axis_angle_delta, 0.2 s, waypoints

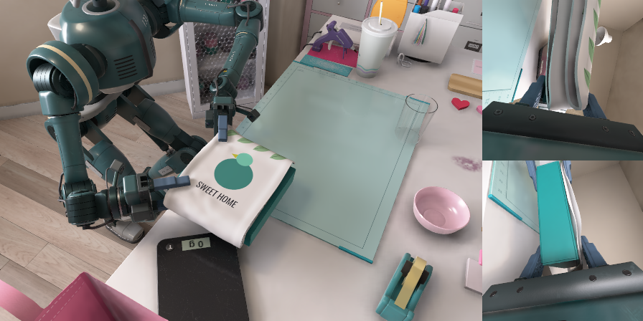R 507 -351 891, 75 66 -5, 6 0 100, 59. L 517 -199 893, 47 -88 -3, 5 -1 100, 59. Camera 839 -754 1551, -30 60 -74, 89 45 1

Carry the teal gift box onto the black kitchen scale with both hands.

right position: 1.5 -4.3 0.2; rotation: 0.11 0.96 -0.25 1.9; gripper: 5.7
left position: 1.3 -4.4 0.4; rotation: -0.16 0.95 -0.25 1.8; gripper: 5.7
